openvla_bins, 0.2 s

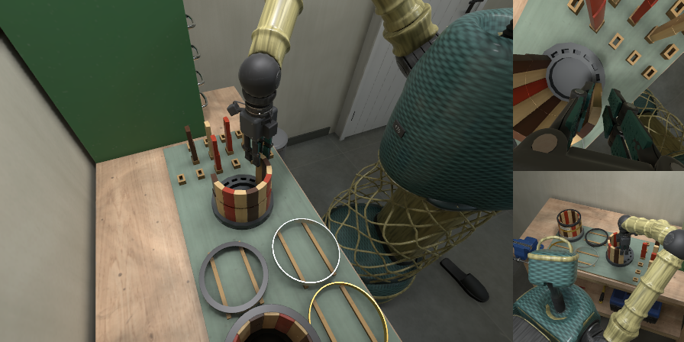R 3 -47 693, -2 65 76, 71 -53 47, 27. Base. Camera 653, 1 -65 -76

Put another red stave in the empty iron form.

128 124 123 127 128 128 84 128 128 128
